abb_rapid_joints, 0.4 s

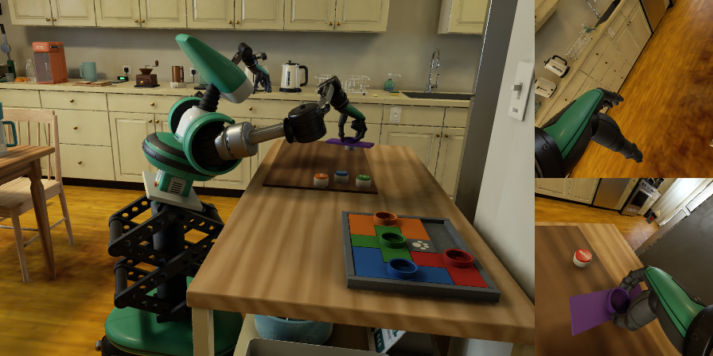R joints 132 38 -90 92 75 -81 57, 652 -116 951, 2 -1 -100, 100 -3 2, 47, tips 15 15 124, 24 77 125, 7 76 125, -10 42 56, -22 42 51. L joints 113 77 -43 91 65 -109 29, 510 510 1057, 0 0 -100, -87 -49 0, 96, tips 15 12 123, 21 -106 124, 4 -106 125, -12 -107 122, -28 -104 102. Torso joints 87. Base. Camera -160 -1423 1284, 33 89 -32, 94 -34 2
T_ROB_R: MoveAbsJ [132.1,37.9,-90.5,92.4,75.5,-80.9,57.0], vmax, fine, tool0;
T_ROB_R: g_MoveTo 46.6;
T_ROB_R: Set_thumb [15.1,14.5,124.1];
T_ROB_R: Set_index [24.1,76.6,125.4];
T_ROB_R: Set_middle [6.5,75.7,125.2];
T_ROB_R: Set_ring [-9.8,42.3,56.0];
T_ROB_R: Set_little [-21.9,41.8,51.2];
T_ROB_L: MoveAbsJ [112.9,76.5,-42.9,90.9,65.3,-108.9,29.0], vmax, fine, tool0;
T_ROB_L: g_MoveTo 96.0;
T_ROB_L: Set_thumb [15.1,12.0,123.1];
T_ROB_L: Set_index [21.1,-105.7,124.2];
T_ROB_L: Set_middle [4.0,-106.2,125.3];
T_ROB_L: Set_ring [-12.5,-106.9,121.5];
T_ROB_L: Set_little [-28.1,-104.4,102.2];
Set_torso [87.4];
Set_base [0.0,0.0,0.0];

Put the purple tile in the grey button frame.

T_ROB_R: MoveAbsJ [134.3,52.5,-92.0,100.6,74.7,-85.0,58.9], vmax, fine, tool0;
T_ROB_R: g_MoveTo 31.7;
T_ROB_R: Set_thumb [16.3,35.2,120.3];
T_ROB_R: Set_index [23.2,66.0,124.0];
T_ROB_R: Set_middle [6.3,64.8,122.3];
T_ROB_R: Set_ring [-9.8,42.6,55.6];
T_ROB_R: Set_little [-21.4,41.4,51.6];
T_ROB_L: MoveAbsJ [112.7,76.7,-42.9,91.0,65.4,-108.7,29.1], vmax, fine, tool0;
